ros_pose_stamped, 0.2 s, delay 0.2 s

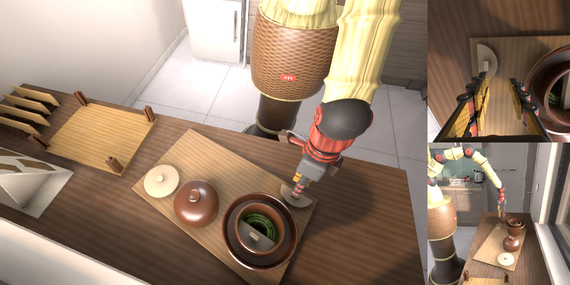R 656 81 969, 2 0 -100, 95 -30 2, 34. Base. Camera 948 -37 1536, -53 -22 -82, -30 95 -7
pose: {position: {x: 0.6564, y: 0.0809, z: 0.9692}, orientation: {x: 0.807, y: 0.590, z: 0.006, w: 0.006}}
gripper: {position: 0.0336}
base: {forward: 0.0000, left: 0.0000, turn_left: 0.000}

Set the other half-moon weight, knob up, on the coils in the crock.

pose: {position: {x: 0.6299, y: 0.0971, z: 0.9047}, orientation: {x: 0.810, y: 0.586, z: 0.004, w: 0.000}}
base: {forward: -0.0001, left: 0.0000, turn_left: 0.000}
